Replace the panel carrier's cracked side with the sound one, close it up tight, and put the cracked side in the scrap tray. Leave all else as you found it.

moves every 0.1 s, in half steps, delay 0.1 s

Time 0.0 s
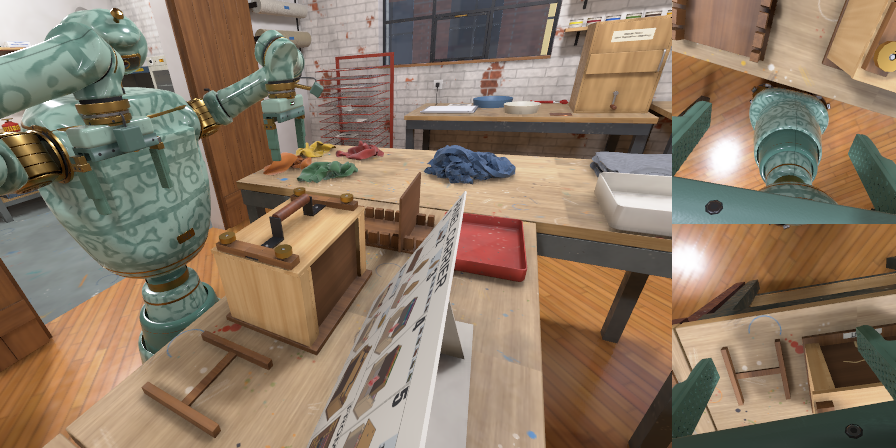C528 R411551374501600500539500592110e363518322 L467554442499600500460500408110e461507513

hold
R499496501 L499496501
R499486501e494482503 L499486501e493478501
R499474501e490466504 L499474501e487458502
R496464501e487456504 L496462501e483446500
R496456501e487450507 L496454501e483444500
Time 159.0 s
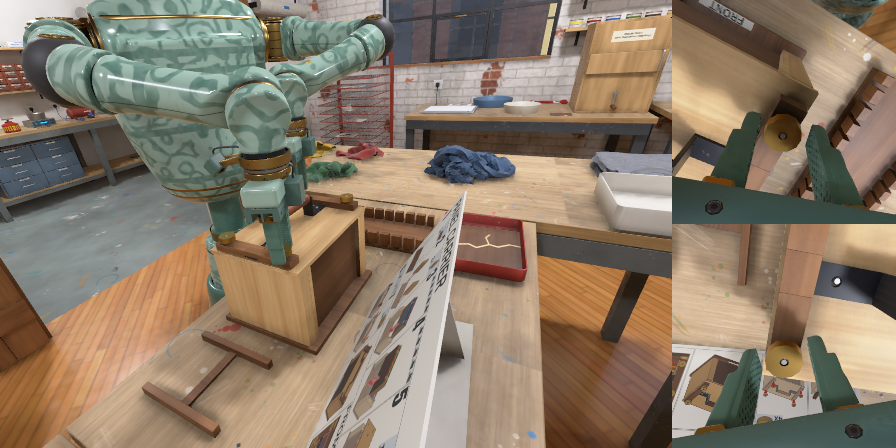C528 R476569350501600500496500600038e406501368 L474570415500600500511500599038e523493464

R500498500500382497500 L500500500500382500500
R500500500500384497500e497506500 L500498500500384500500
R500500500499382499500 L499498501499382501500
R500498500499382499500 L499498501499382501500
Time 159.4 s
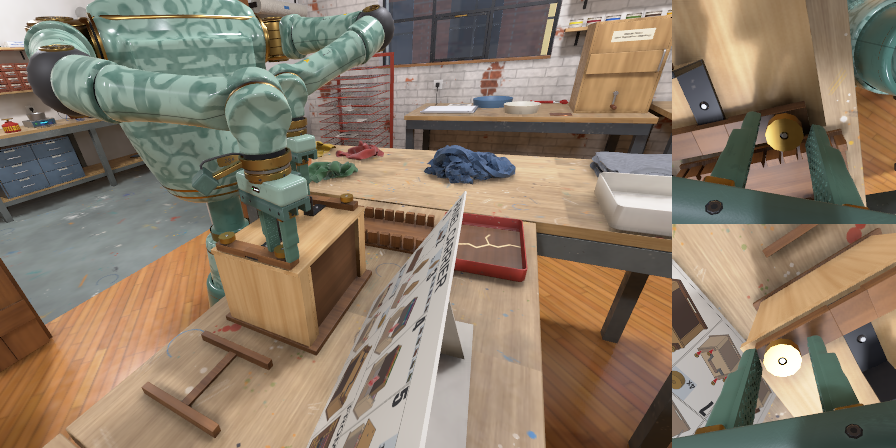C528 R476569350501600501422500562038e405503368 L474570415500600500433500574038e522489462

R499498501500382500500 L499498501499384501500
R499500501500382500500 L500498500501384501500
R500500500499380499500 L500500500501380501500
R500500500499382499500e500504500 L500500500499380501500
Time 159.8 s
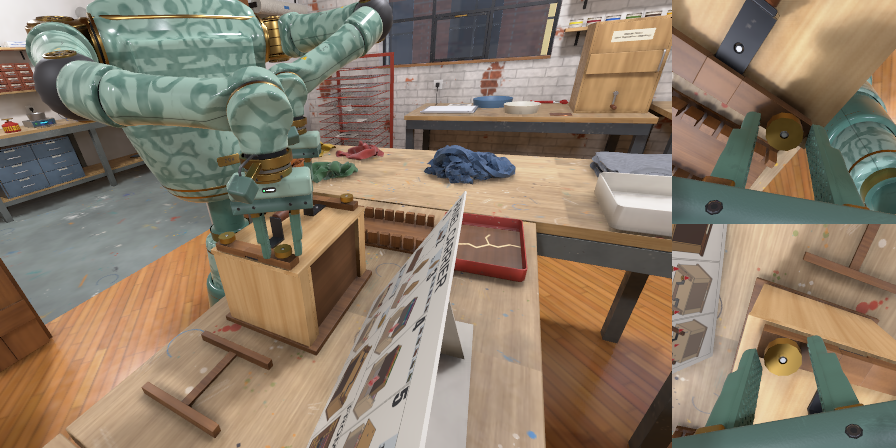C528 R476569350500600501402500481038e406506369 L474570415500600500400500498038e521484460

R499498501500384500500 L499500501499384501500
R500498500500382500500 L499498501499384501500
R500500500501388499500 L500498500500388500500
R500498500501430499500 L499498501500430500500
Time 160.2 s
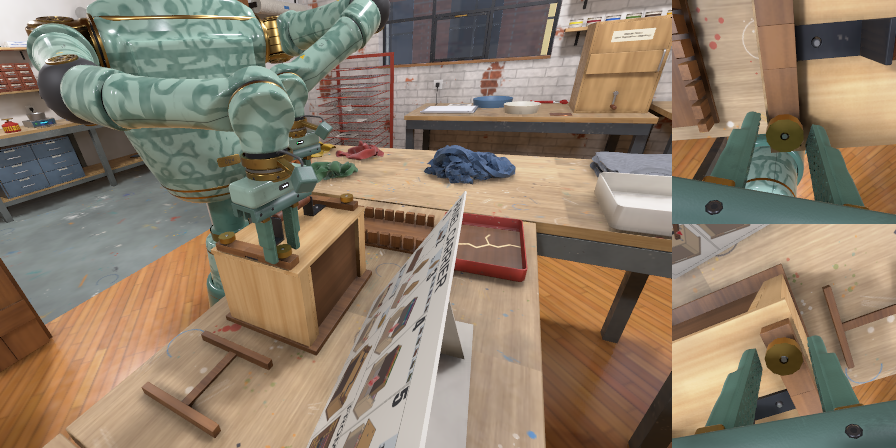C528 R476569350499600500451500413038e406507369 L474570415500600500437500422038e519479459

R499498501499474499500 L497498500500474500500
R499500501
R499500501500500500500
hold
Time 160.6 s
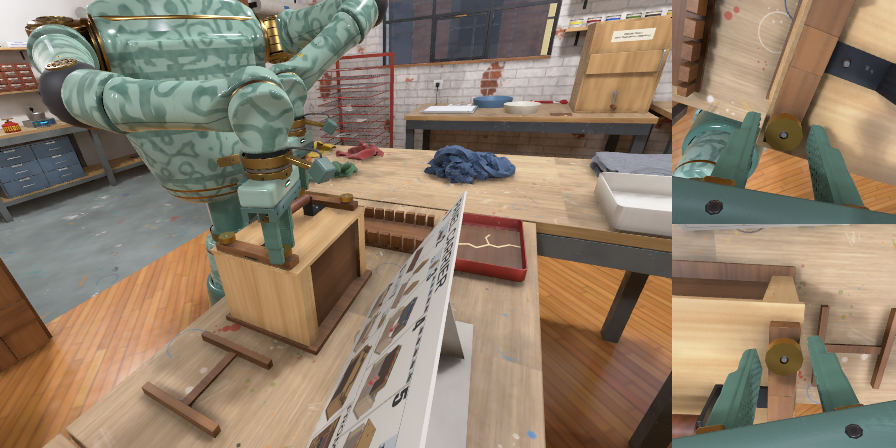C528 R476569350500600500481500402038e406508369 L474570415500600500465500406038e518477458

hold
R499498501500548500478 L501500501500546500478
R499498501500594500500e501490496 L501500501500594500500
R499498501500614500500 L501500501500614500500
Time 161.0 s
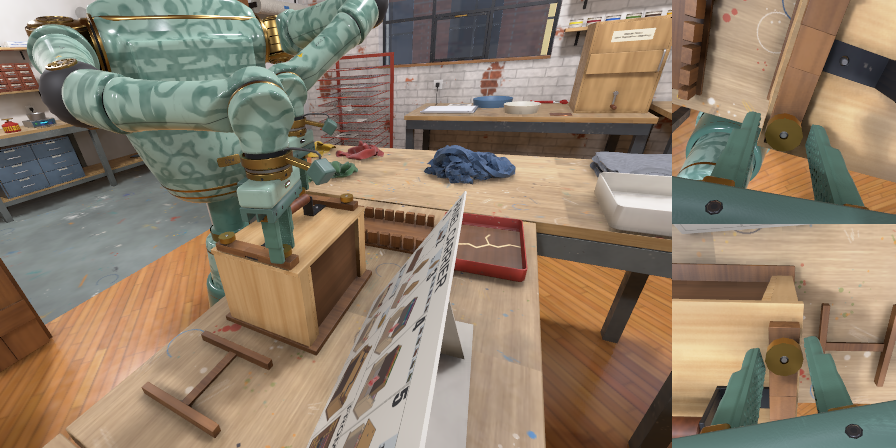C528 R476569350500600500469500405025e406508369 L474570415500600500454500411026e519478458

R499498501501616501500 L501500501499616499500
R499498501501616501500 L501500501500616497500
R499498501499616501500 L501500501501616499500
R499500501499616501500e499484496 L501500501501616499500
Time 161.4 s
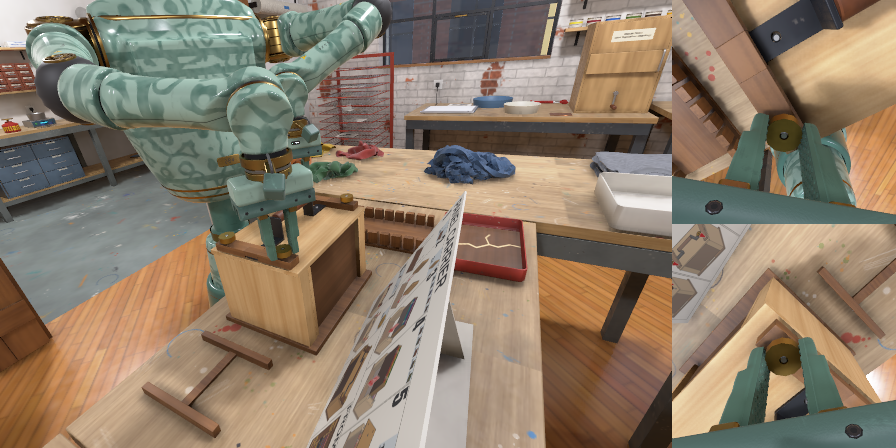C528 R476569350500600501409501460025e406506369 L474570415500600499403500475025e521483460

R499500501500616503500 L501500501500616497500
R499500501500616503500 L501500501500616497500
R499500501501614501500 L501500501500614497500
R497500500501614501500 L501500501500614497500
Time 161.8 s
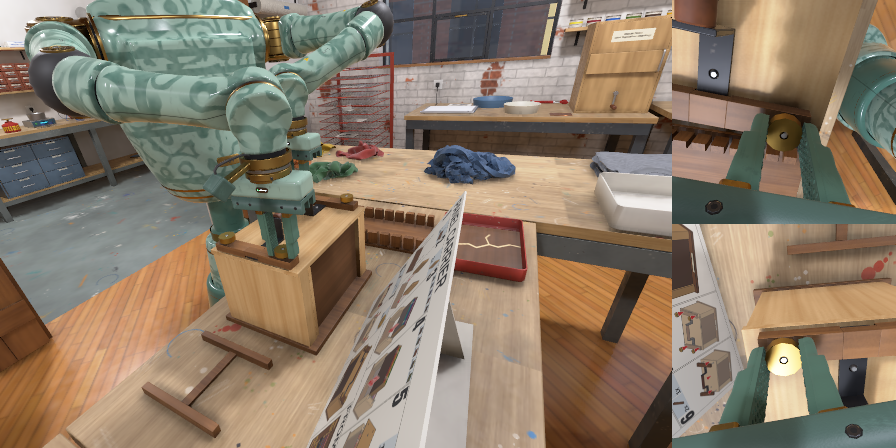C528 R476569350501600500409501542025e405504368 L474570415499600500418499557025e522487462

R496500501500616503500 L501500501500614497500
R496500501500616503500e504484499 L501500501500614497500
R497500503501616501500 L500500503500616497500
R497500503501616501500 L500500503500616497500
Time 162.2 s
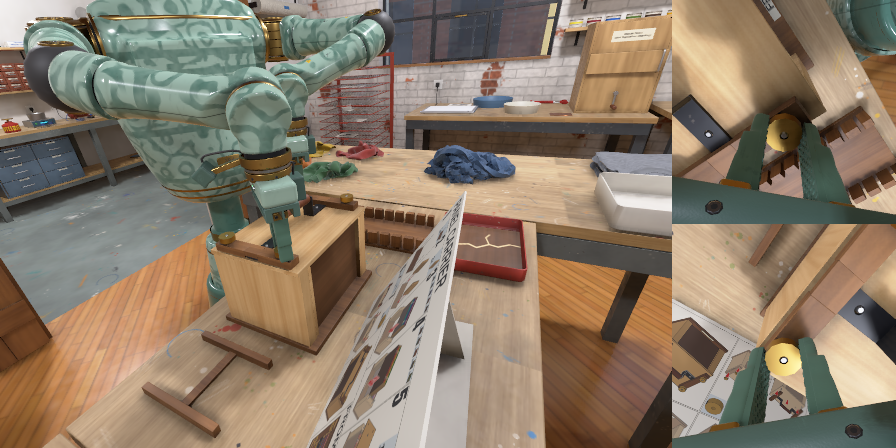C528 R476569350502600499471501596025e405502367 L474570415499600500486500599025e523492463

R497500503503614503500 L500500503500616497500
R497500503503616503500 L500500503501616499500
R496500504501616501500e503484500 L500500503501616499500
R496500504501616501500 L500500503501614499500
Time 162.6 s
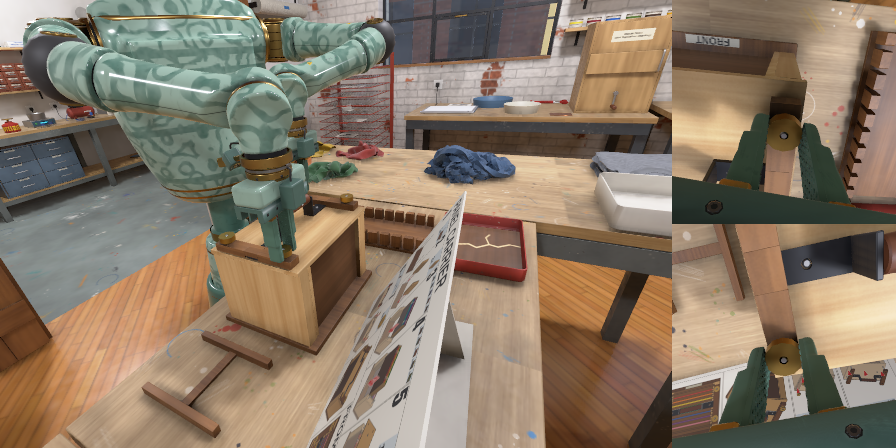C528 R476569350501600499552500585025e406499368 L474570415499600500566500575025e523496464

R496502504501616501500 L500500503500614497500
R496502504501614501500 L500502503500616497500
R496502504501606501500 L500502503500608497500
R496502504501570501500 L500502503500570497500
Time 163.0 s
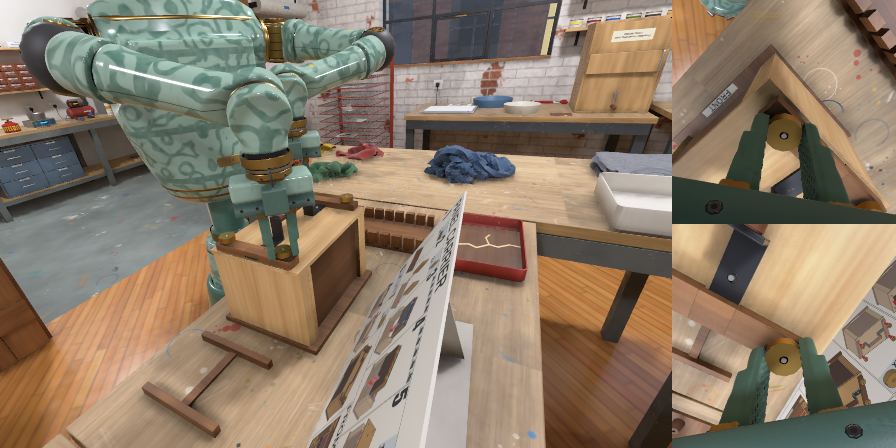C528 R476569350501600499598500518025e407496368 L474570415499600500600501502025e524500466

L500502503500528497500
R496502504501506501500
L500500503500504500500
hold
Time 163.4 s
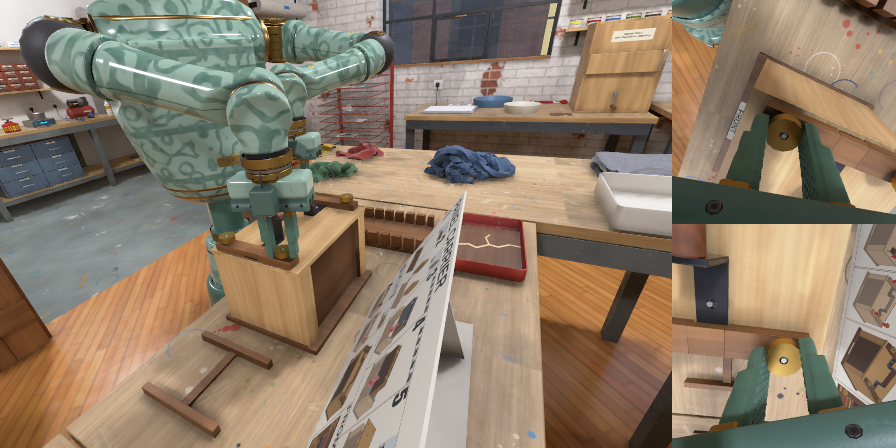C528 R476569350501600499599499488025e407496368 L474570415500600500596500473025e523501466

hold
R497502503501514501500
R497502503501526501500e504492504
R497502503501522501500
hold
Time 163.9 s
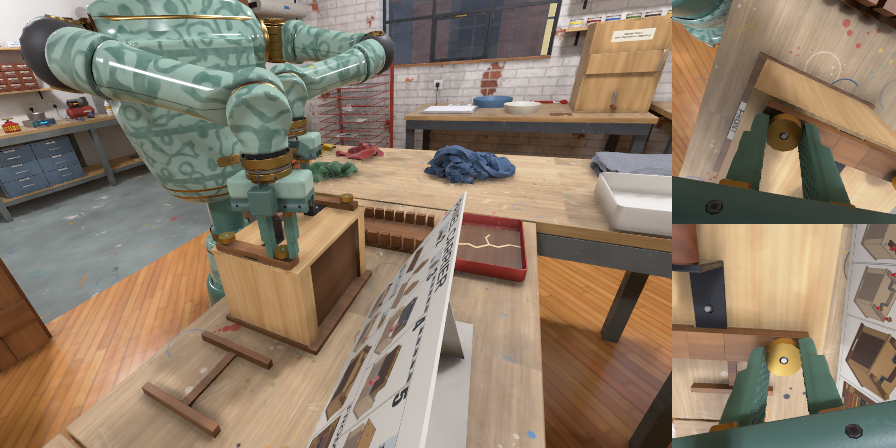C528 R476569350501600499598499480025e408495368 L474570415500600500596500473025e523501466

hold
R499498501500500500500
hold
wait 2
R499498501500500500519 L500500503501502499519
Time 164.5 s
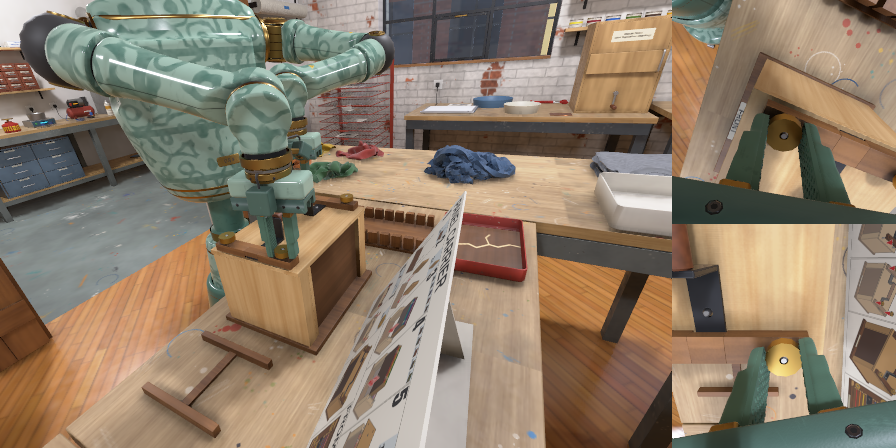C528 R476569350501600499597499476025e408494368 L474570415499600500596500472025e523501466

hold
hold
L499500501
hold
R499482501 L499480501
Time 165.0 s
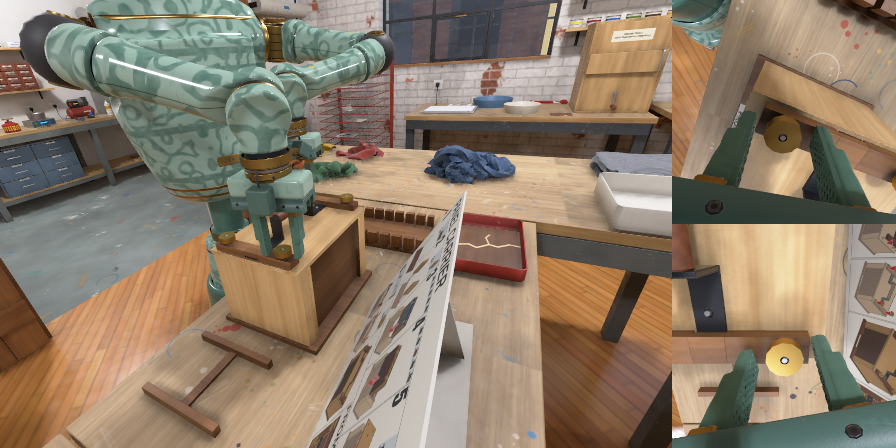C528 R476569350501600499597499476044e408494368 L474570415500600500596500471044e523501466

R497460503 L499456501
R486438500499490501500 L503430511499484501500
R473426499500476500500 L507416527500464500500
R450432496501456501500 L518424545500440500500
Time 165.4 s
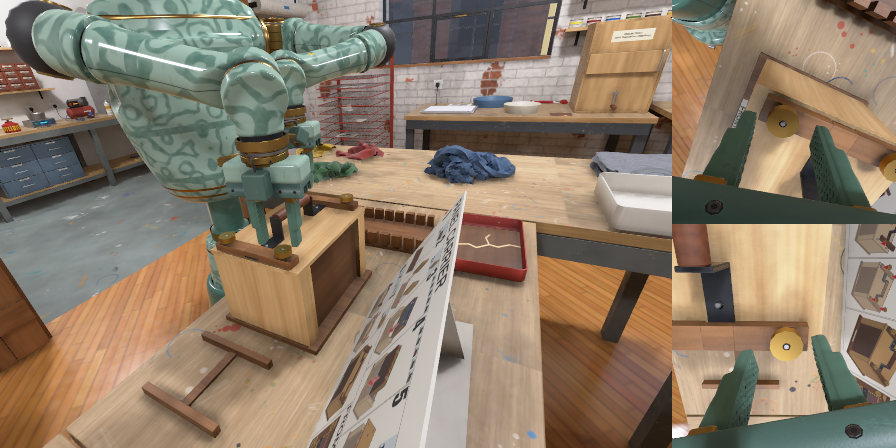C528 R475562350500600499598499479044e405490366 L474562416500600500597500475044e525495467

R426448495501436501500 L520444559500422500500
R407462493501418501500 L525458566501412501500
R394468491503406500500 L525464566501412501500
R394472491503406500500 L519472555501426501500
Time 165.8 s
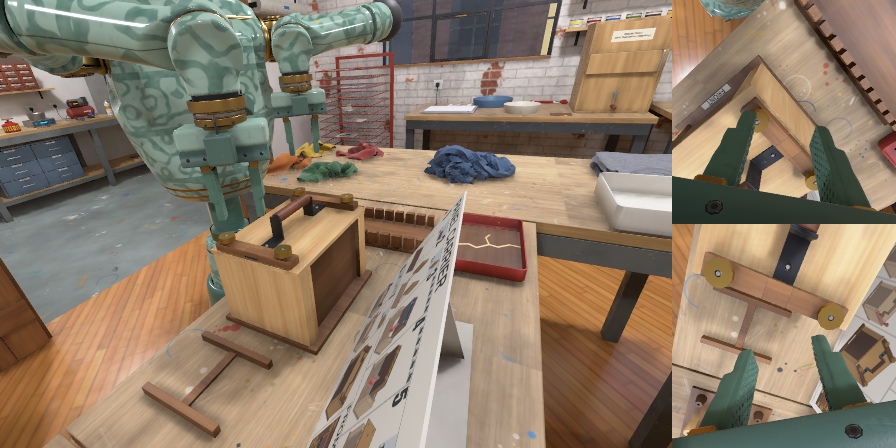C528 R461550349500600499598500522044e389483358 L479549427500600499597500526044e530482477

R401474493501412501500 L512480539503446500500
R421480492501428501500 L509490523501470499500
R442486494501448501500
R469494498501472501500
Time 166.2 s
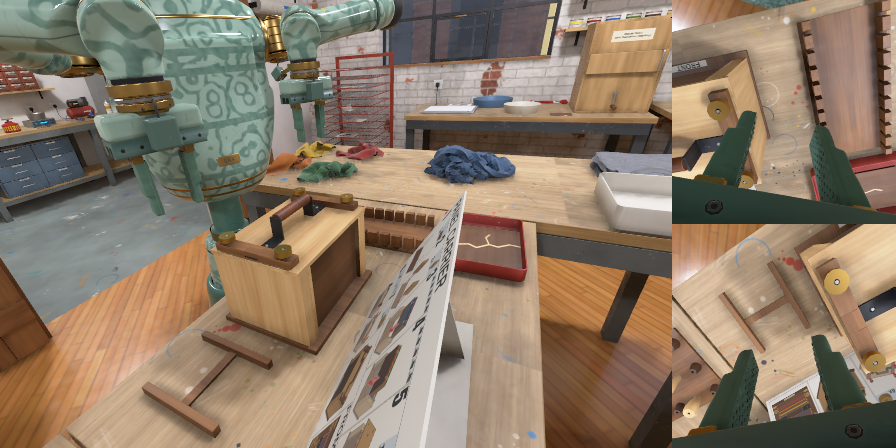C528 R441545347501600499567500575044e368483353 L482544436500600500578500562044e532477486

hold
R497500500500498503500
hold
hold
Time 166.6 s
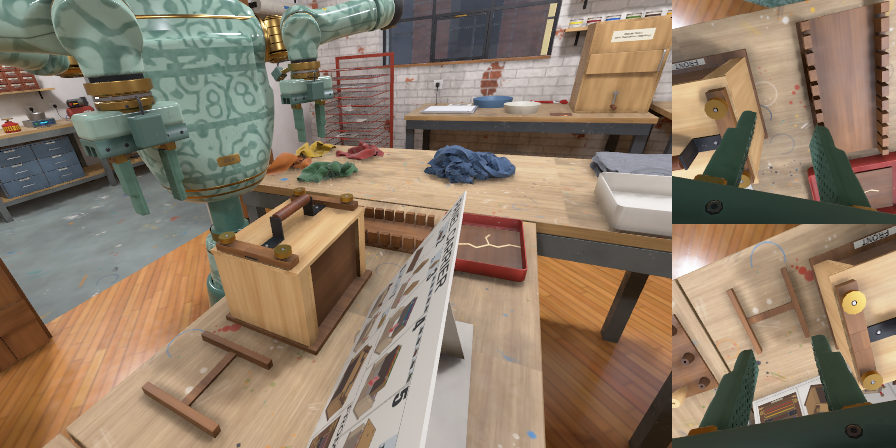C528 R437544347500600500557500582044e364483353 L482544436500600500578500563044e532477486

hold
hold
hold
R501498501
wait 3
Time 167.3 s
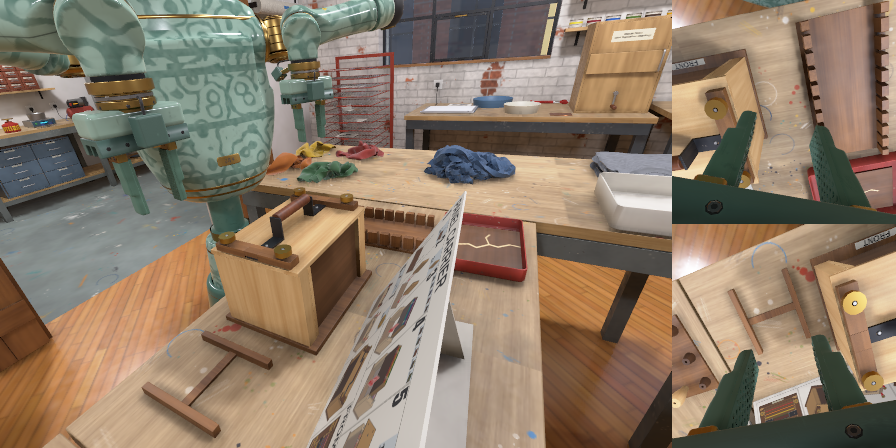C528 R437544347500600500557500582044e364483353 L482544436500600500578500563044e532477486

hold
hold
hold
hold
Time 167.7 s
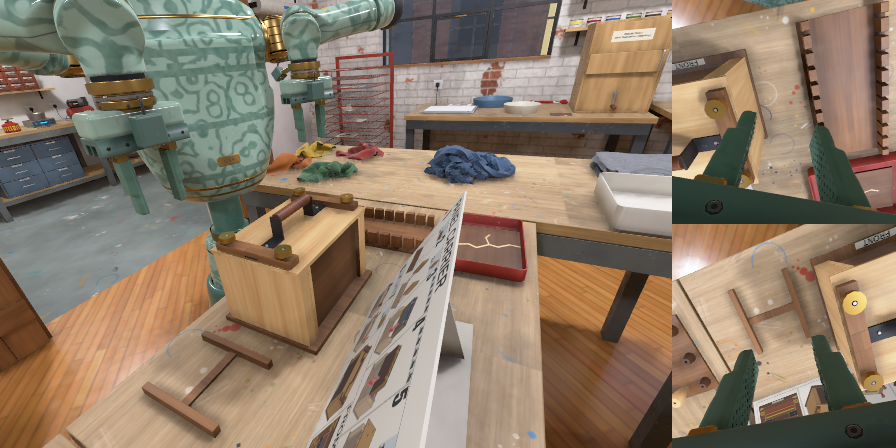C528 R437544347500600500557500582044e364483353 L482544436500600500578500563044e532477486

hold
hold
hold
hold
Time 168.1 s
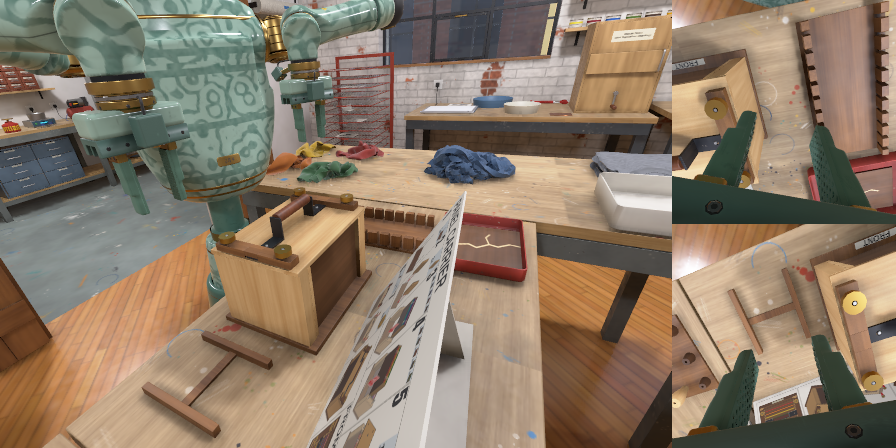C528 R437544347500600500557500582044e364483353 L482544436500600500578500563044e532477486

done
